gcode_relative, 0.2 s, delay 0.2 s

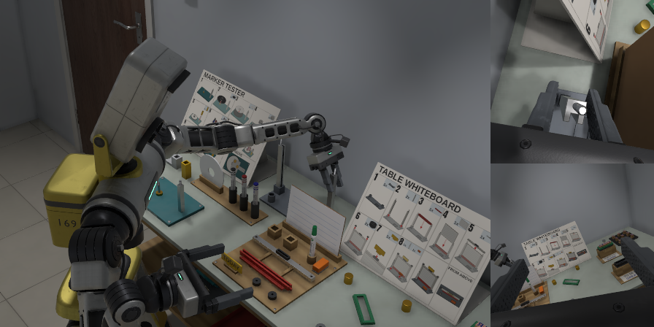R 345 -298 480, 81 58 -7, 57 -82 -9, 110. L 558 476 157, 39 -32 -86, -64 -77 0, 34. Base. Camera 468 -1180 1310, -10 83 -55, 99 13 2

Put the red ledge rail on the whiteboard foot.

T2 G91 G1 X-3.0 Y2.3 Z5.5 A0.0 B0.0 C0.0 S41.7
